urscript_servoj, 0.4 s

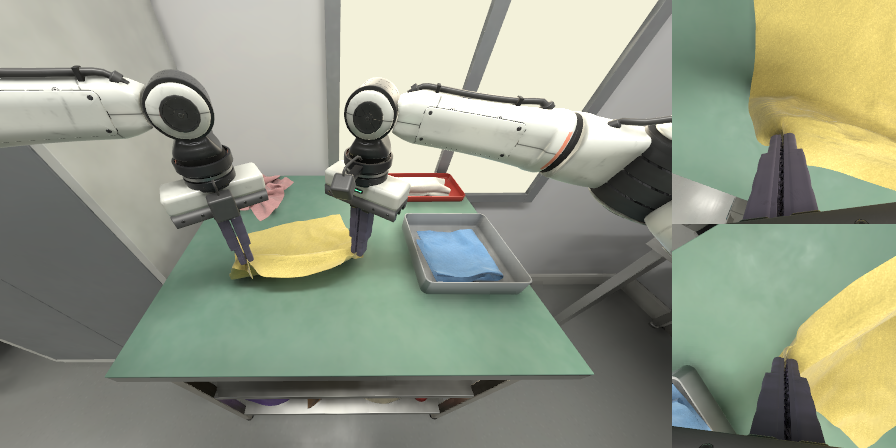R joints 97 19 -87 92 97 -95 -72, 454 -47 112, 0 0 -100, 58 81 0, 2. L joints 115 41 -106 109 108 -85 95, 424 173 124, 0 0 -100, 52 -85 0, 2. Torso joints 301. Base. Head 0 43. Camera 153 0 456, 73 0 -68, 0 -100 0
servoj([1.6923, 0.3392, -1.5239, 1.5992, 1.6918, -1.6568, -1.2550]) # right
rq_move(251) # right
servoj([2.0030, 0.7238, -1.8543, 1.8946, 1.8803, -1.4866, 1.6608]) # left
rq_move(252) # left
set_torso([0.301])
set_base([0.000, 0.000, 0.0000])
set_head([-0.0001, 0.7487])

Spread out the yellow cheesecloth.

servoj([1.7813, 0.3295, -1.4657, 1.4299, 1.7483, -1.7759, -1.2720]) # right
rq_move(255) # right
servoj([2.0228, 0.5878, -1.7797, 1.6219, 1.9431, -1.6042, 1.4518]) # left
rq_move(255) # left
set_base([0.000, 0.000, 0.0003])
